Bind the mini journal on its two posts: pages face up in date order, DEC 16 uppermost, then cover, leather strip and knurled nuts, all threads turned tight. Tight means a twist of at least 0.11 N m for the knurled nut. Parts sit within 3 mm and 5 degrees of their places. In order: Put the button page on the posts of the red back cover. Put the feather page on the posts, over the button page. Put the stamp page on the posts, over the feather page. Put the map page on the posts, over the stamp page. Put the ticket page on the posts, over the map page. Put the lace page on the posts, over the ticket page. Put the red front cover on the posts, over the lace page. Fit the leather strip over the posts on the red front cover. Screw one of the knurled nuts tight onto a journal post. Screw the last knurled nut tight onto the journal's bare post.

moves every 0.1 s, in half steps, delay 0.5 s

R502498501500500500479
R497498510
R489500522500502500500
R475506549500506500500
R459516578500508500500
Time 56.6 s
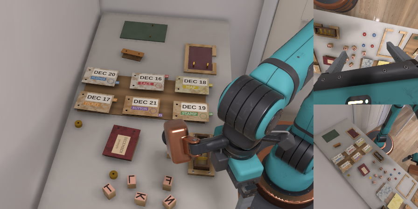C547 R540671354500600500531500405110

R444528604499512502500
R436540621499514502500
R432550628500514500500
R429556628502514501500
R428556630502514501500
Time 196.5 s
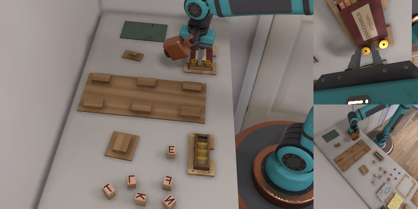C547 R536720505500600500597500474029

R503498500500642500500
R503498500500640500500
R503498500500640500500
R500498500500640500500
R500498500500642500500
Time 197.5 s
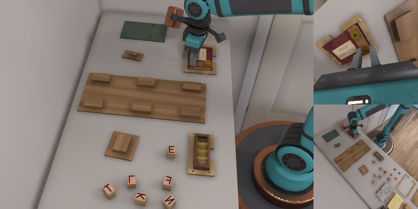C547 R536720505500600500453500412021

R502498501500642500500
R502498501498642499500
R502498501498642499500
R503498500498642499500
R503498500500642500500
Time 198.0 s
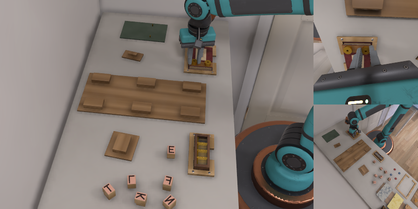C547 R536720505499600500400499494021

R501498498500642500500
R501496498500622500500
R501498498498580499500
hold
R503498500
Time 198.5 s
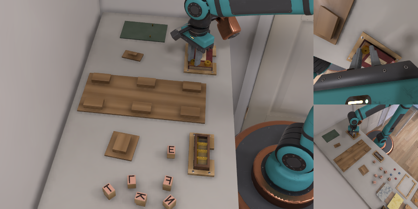C547 R536720505500600500442500582022

hold
hold
R503498500500530500500
R503498500500554500500
R503498500500554500500
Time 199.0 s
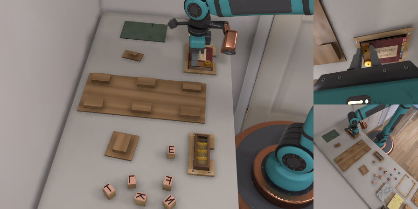C547 R536720505500600500504500600021

hold
hold
hold
hold
R500498500502502501519
hold
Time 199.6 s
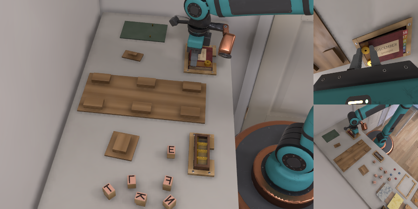C547 R536720505500600500525500597021

hold
hold
R503486500
R503466500
R503438500
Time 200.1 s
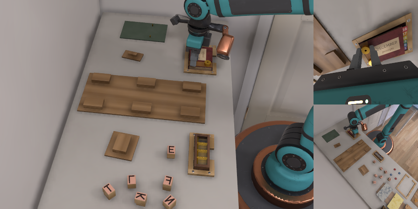C547 R536720505500600500529500596033

R503412500
R503394500
R503384500
R503392500
R503408500
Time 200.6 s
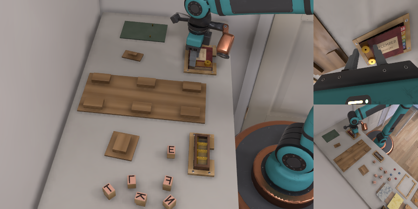C547 R536717505500600500530500595040

R503434500
hold
hold
hold
hold
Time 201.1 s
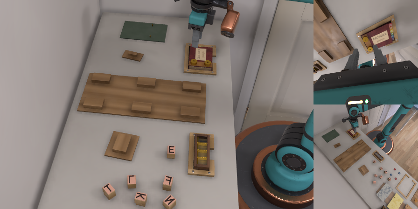C547 R536696505500600500530500595040

hold
hold
hold
hold
hold
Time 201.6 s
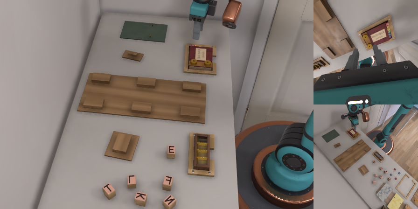C547 R536690505500600500530500595040

hold
hold
hold
hold
hold
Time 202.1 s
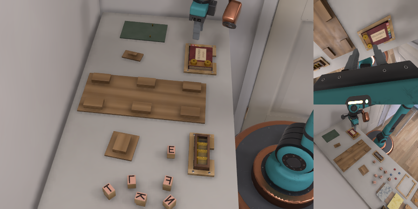C547 R536690505500600500530500595040

done
